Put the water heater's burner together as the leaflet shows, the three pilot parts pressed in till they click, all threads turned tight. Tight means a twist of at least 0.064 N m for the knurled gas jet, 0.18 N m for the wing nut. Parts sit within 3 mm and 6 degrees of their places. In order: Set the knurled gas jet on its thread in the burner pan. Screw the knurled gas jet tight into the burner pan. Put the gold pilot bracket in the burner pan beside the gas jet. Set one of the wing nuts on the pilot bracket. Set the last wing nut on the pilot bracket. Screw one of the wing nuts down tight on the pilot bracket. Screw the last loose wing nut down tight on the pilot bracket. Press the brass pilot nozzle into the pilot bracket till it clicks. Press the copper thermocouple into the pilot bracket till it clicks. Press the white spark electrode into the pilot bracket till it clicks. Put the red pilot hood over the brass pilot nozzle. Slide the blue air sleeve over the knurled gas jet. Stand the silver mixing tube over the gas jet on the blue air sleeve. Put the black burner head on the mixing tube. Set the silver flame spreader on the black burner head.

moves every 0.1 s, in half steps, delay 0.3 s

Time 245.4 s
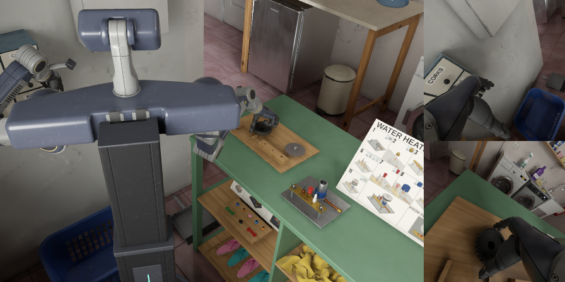C540 R564769597500600500592500540096t515491624i524602626m507604625r490540566l479539559e503731518 L371693536500600500517500401096t515512623i521394624m504394625r487393622l472398604e323680466

Rt500504500i500507498m500495500
Rt500504500m500495500
Rt500499500m500495500
Rm500495500
Rt500501500m499500500
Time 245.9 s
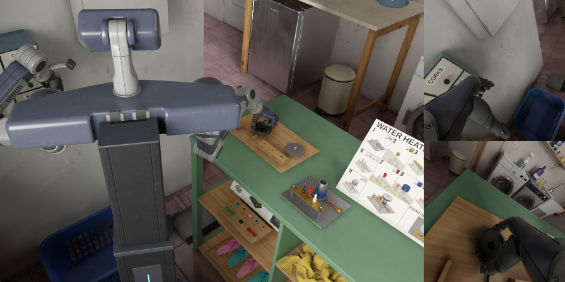C540 R564769597500600500592500540085t515499625i523601626m507596625r490540566l479539559e503731518 L371693536500600500517500401096t515512623i521394624m504394625r487393622l472398604e323680466

Rt500513501i500496501m500495500r500500499l500500499
Rt501525500i500491502m500490499r500500497l501500497
Rt501532499i499487503m500486499
Rm500484499r500500497l501501497
Rt501529498m500484498r500500497l501501497
Rm500484498
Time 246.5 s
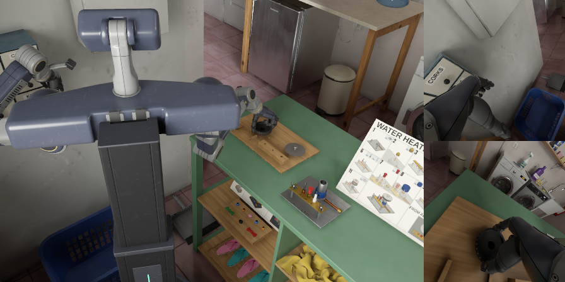C540 R564769597500600500592500540078t515502625i523597627m506593625r490540563l479539557e503731518 L371693536500600500517500401096t515512623i521394624m504394625r487393622l472398604e323680466

Rr500500497l500500498
Rr500500497l500500498
R502496500
R502488498
R501474496r499501498l500501499
R503456491
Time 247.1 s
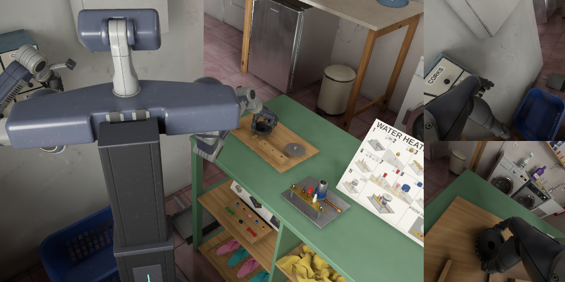C540 R564769597500600500592500540078t515502625i523596627m506593625r491540559l479540553e503731518 L371693536500600500517500401096t515512623i521394624m504394625r487393622l472398604e323680466

R507442483
R516434465500502500500i500492501r500501499l500501499
R526434447498502502500
R532440428499504504500
R539448416497506505500t500530498r500502499
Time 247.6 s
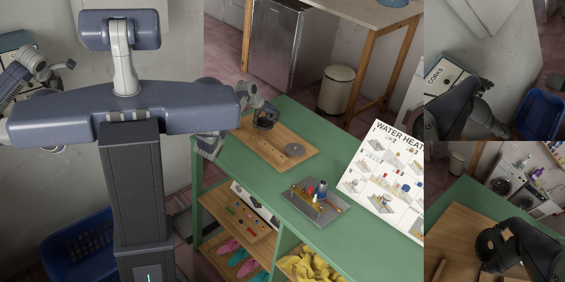C540 R565759595500600500592500540078t516502625i523596627m506593625r490541557l479541552e503731519 L372693536500600500517500401096t515512623i521394624m504394625r487393622l472398604e323680466

R542458410497508507500
R543466408497508509500
R545474405495508509500
R545478403495508509500
R545482403497508509500
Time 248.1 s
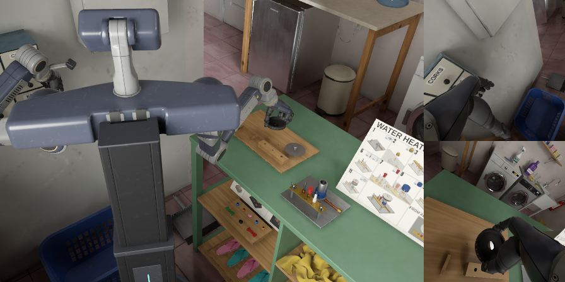C540 R576745572494600499594506534078t515501625i524596627m506593625r490543556l478542551e507732516 L372693536500600500517500401096t515512623i521394624m504394625r487393622l472398604e323680466

R547486403498510511500
R545488403496510511500
R545490403495510509500t502530498m500485499
R545494403497510509500
R546496401497510509500
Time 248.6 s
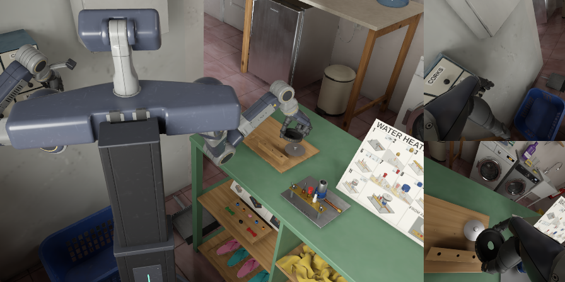C540 R588741545485599496595515526078t514501625i524596627m506593625r490543556l478542551e515732515 L372693536500600500517500401096t515512623i521394624m504394625r487393622l472398604e323680466

R546498401497508509500
R545500403499508508500
R541504406499506506500
R540504412499504504500
R534506423498504502500
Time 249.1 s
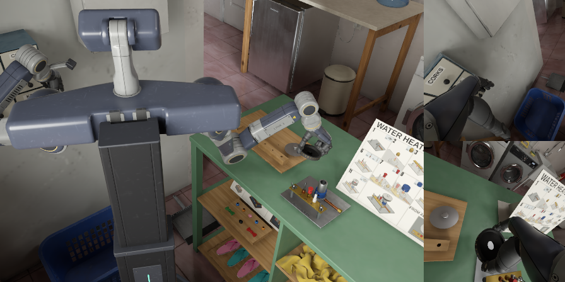C540 R600741519476597496596524517078t515502625i524596627m506593625r490543556l478542551e526729513 L372693536500600500517500401096t515512623i521394624m504394625r487393622l472398604e323680466

R526508439498504502500t503530498i498493501
R519510456
R511508472e508496497
R504504485e500498502
hold
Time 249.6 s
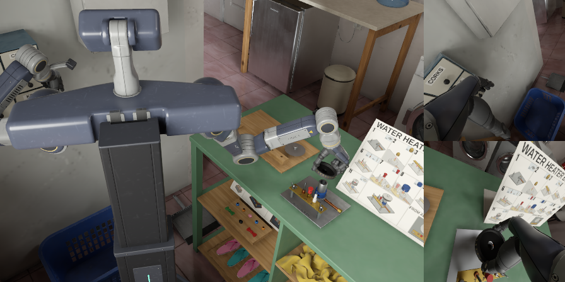C540 R609743502473596496595527514078t515502625i523596627m506593625r490543556l478542551e534727510 L372693536500600500517500401096t515512623i521394624m504394625r487393622l472398604e323680466

hold
R500496498
R500498498
R500508498504500499500
R499518496508502499500
R499518496
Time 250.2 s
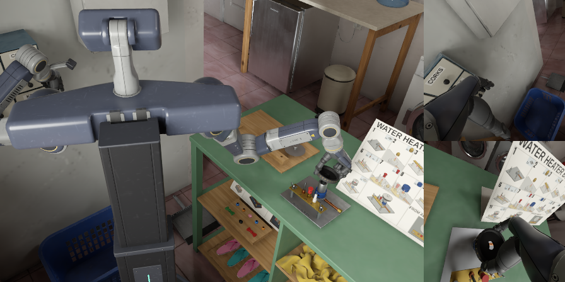C540 R610744499473596496595527514078t516501625i523596627m505593625r490543556l478542551e535727509 L372693536500600500517500401096t515512623i521394624m504394625r487393622l472398604e323680466

R500512498t500530498i500493501
R498508498
R496504499
R495502497
R495500497
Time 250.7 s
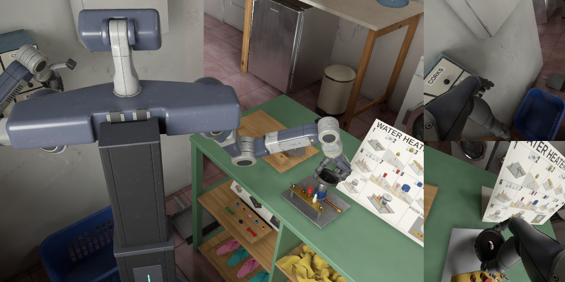C540 R610749499474596499596526514078t516502625i523596627m505593625r490543556l478542551e533728508 L372693536500600500517500401096t515512623i521394624m504394625r487393622l472398604e323680466

R491500497502500489500
R489500498504500477500
R487502496505500471500
R489502496506500473500
R493502495503500479500
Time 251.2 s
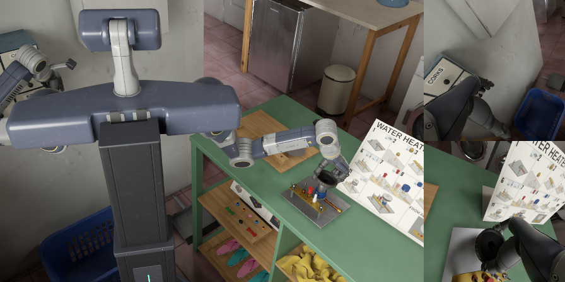C540 R608750499479598500597521514078t515502625i523596627m506593625r490543556l478542551e527732506 L372693536500600500517500401096t515512623i521394624m504394625r487393622l472398604e323680466

R498504498502500486500
R500506498503500491500
R502506498
hold
R500500498
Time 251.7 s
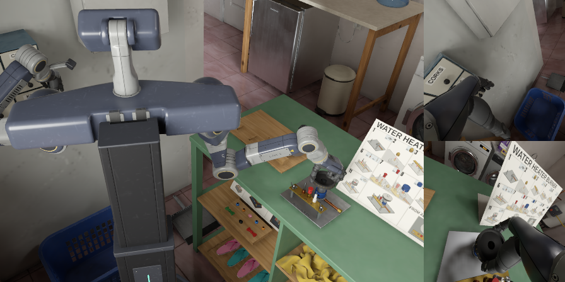C540 R608752499499600503599500515078t515502625i523596627m506593625r490543556l478542551e516738500 L372693536500600500517500401096t515512623i521394624m504394625r487393622l472398604e323680466

hold
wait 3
R498500498
hold
hold
Rt501523499i499495501m501488499
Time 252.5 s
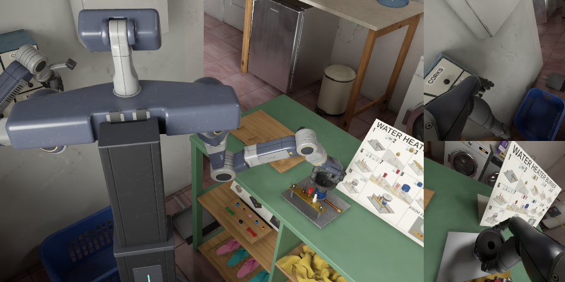C540 R608752499500600504599500515078t515502625i523596627m506593625r490543556l478542551e516738500 L372693536500600500517500401096t515512623i521394624m504394625r487393622l472398604e323680466

Rt500508501i500498501m500496500
Rt500499500i500501500m500501500
Rt500498500i500502499m500502500
Rt500497500m500503500
Rt500496500m500504500
Rt500491499i500506498m500509500r500498504l500500503
Ri501510497r500499503l500499503
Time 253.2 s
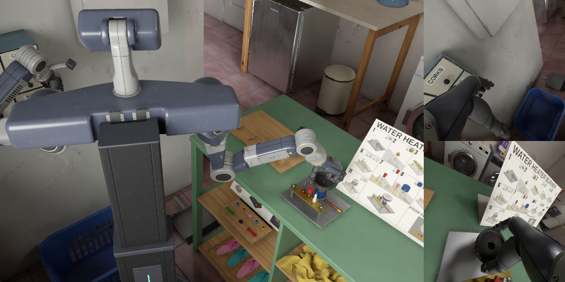C540 R607752499500600504599500515082t515499625i523597627m506595625r490543556l478542551e516738500 L372693536500600500517500401096t515512623i521394624m504394625r487393622l472398604e323680466

Ri501512496r500498507l501498506
Ri501509497r500499504l500499504
R500498498i500504499r500500504l500500503
R500486498r500500502l500500502
R500472502r500500502
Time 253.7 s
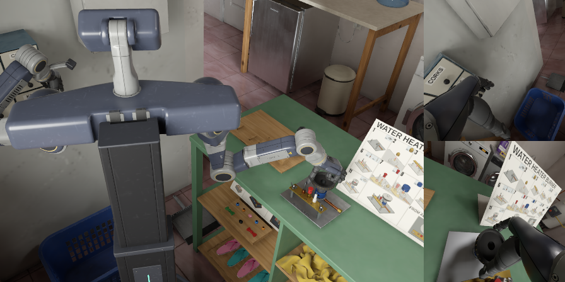C540 R607753499500600504599500515096t515489624i524603625m506604626r490541561l479540555e516738500 L372693536500600500517500401096t515512623i521394624m504394625r487393622l472398604e323680466

R497466519i500499500m501500500r500500502
R493468542500498500500t500507501i500494501m501496500r500499502l501499502
R487480567498496500500t500514501i500486501m500489500
R484490586498494500500t500514501i500486501m500488500
R483498594498492500500t500511500i500489500m500488500
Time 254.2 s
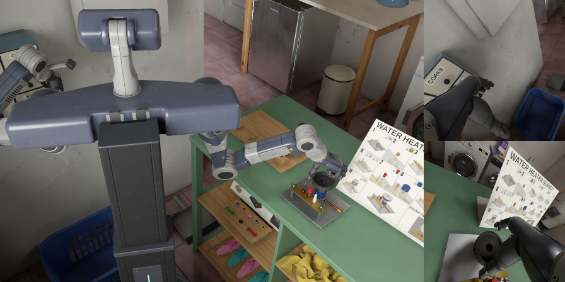C540 R607747502500600503599500515096t515489624i524604625m506604625r490541565l478540558e518737503 L372693536500600500517500401096t515512623i521394624m504394625r487393622l472398604e323680466

R484504596500492500500t500510500i500490500m500488500
R484508596500492500500t500511500i500490500m500488500
R481512594498490500500t500511500i500490500m500488500
R481514594498490498500t500510500i500489500m500488500
R483516594500490498500t500509500i500489500m500489500
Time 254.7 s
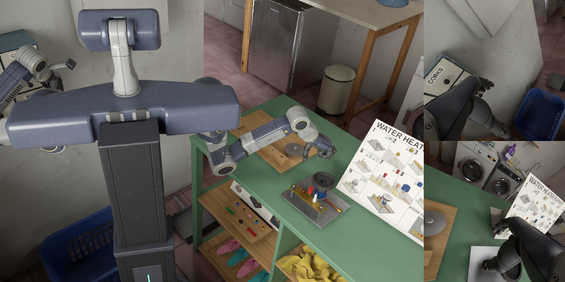C540 R602746526499600502598500521062t515508625i523585626m506586626r490540566l479539560e514736507 L372693536500600500517500401096t515512623i521394624m504394625r487393622l472398604e323680466

R485520592500492500500t500508500i500494500m500494500
R484526588500492500500t500504500i500495500m500496500
R486528575t500500499
R490528559500496500500t501506499i500495499m500495499r500500499l500500499
R492526538t500502500i500500499m500499500r499500500
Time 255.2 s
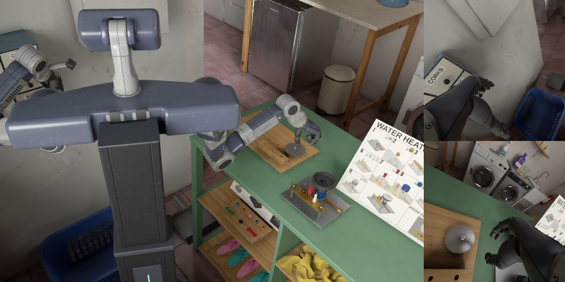C540 R598751552500600500596500529033t515523625i523571626m506570626r490540566l479539560e512734512 L371693536500600500517500401096t515512623i521394624m504394625r487393622l472398604e323680466

R495522519i500501500
R499514504m500502500r500500501
R500504500
hold
Rl500500501
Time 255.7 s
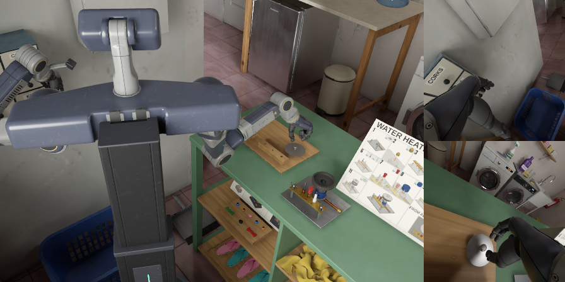C540 R595758565500600500595500532028t515525625i524569625m506568625r490540566l479539559e511733514 L372693536500600500517500401096t515512623i521394624m504394625r487393622l472398604e323680466

hold
hold
hold
R502498498
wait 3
R497514496
R497530496
R497538496
R499536496
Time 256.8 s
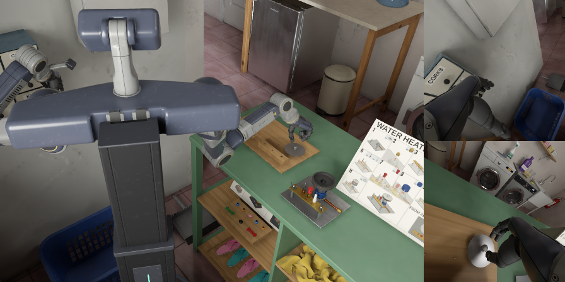C540 R596758565500600500595500532029t515525625i524569626m506569625r490540566l479539560e511733513 L372693536500600500517500401096t515512623i521394624m504394625r487393622l472398604e323680466

R500528498
R500518498
R500508498
hold
hold
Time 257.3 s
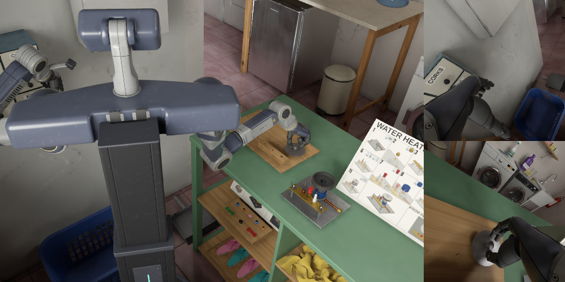C540 R595767564500600500595500532029t515525625i524569626m506569625r490540566l479539560e510735510 L372693536500600500517500401096t515512623i521394624m504394625r487393622l472398604e323680466

Rt500506500i500494500m500495500
hold
Rt500506500i500494500m500495500
Rt500505500i500494500m500495500
Rt500505500i500494500m500495500
Rt500505500i500494500m500495500
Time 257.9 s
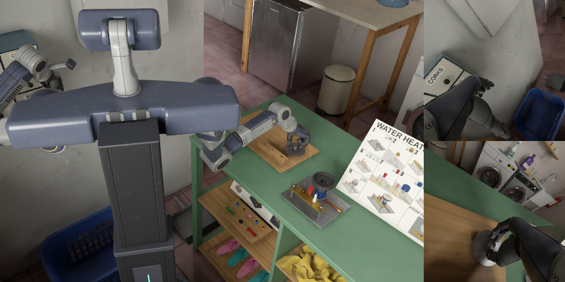C540 R595768564500600500595500532020t515530625i524564626m506565625r490540566l479539560e510735510 L372693536500600500517500401096t515512623i521394624m504394625r487393622l472398604e323680466

Rt500502499i500497499m500499500
Rt501509497i499495498m500497498r500500499l500500499
Rt502517494i498492497m500494497r500500497l501500497
Rt502522492i498489496m499491496
Rr500500497l501501497
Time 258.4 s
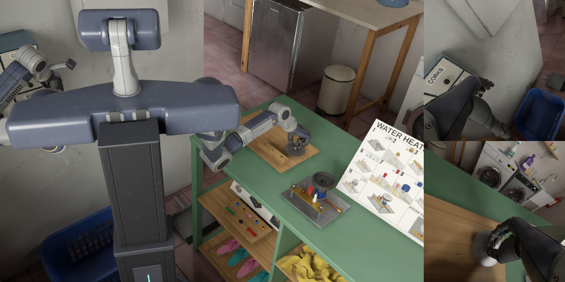C540 R595768564500600500595500532013t515532625i524560626m506561625r490540566l479539560e510735510 L372693536500600500517500401096t515512623i521394624m504394625r487393622l472398604e323680466

Rr500500497l501501497
Rr500500497
Ri497489496r500500497l500500498
Rr500500497l500500498
R500494498
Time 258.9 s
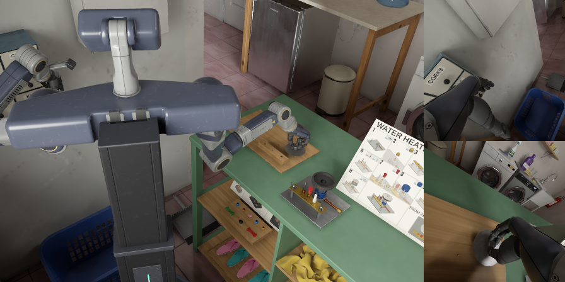C540 R595768564500600500595500532010t515534624i524559626m505560625r490540562l479540555e510735510 L372693536500600500517500401096t515512623i521394624m504394625r487393622l472398604e323680466

R500484498t503520493r500501497l500501498
R501468496
R503454493
R503440483r499501499l500501499
R505430469500502500500
